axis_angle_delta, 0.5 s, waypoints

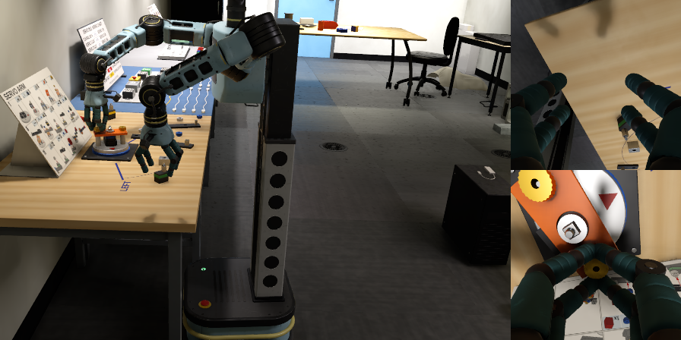R 523 -26 100, 0 0 -100, 27 96 0, 0, tips 19 -6 131, 19 4 131, -19 7 131, -19 -3 130. L 280 438 136, -6 -17 -98, 94 -34 0, 54, tips 19 35 131, 19 -35 131, -19 -35 131, -19 35 131. Base. Camera 201 1788 674, -12 -92 -37, -99 11 6

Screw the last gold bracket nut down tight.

right position: 0.0 0.0 0.0; rotation: 0.00 0.00 1.00 51.2; gripper: 1.2; thumb: 0.0 -0.8 0.0; index: 0.0 1.0 0.0; middle: 0.0 0.7 0.0; ring: 0.0 -1.1 0.1
left position: 0.0 -0.1 0.0; rotation: 0.60 -0.33 -0.73 0.2; gripper: 5.4; thumb: 0.0 -0.1 0.0; index: 0.0 0.0 0.0; middle: 0.0 0.0 0.0; ring: 0.0 0.0 0.0
base: 0.0 0.0 0.0
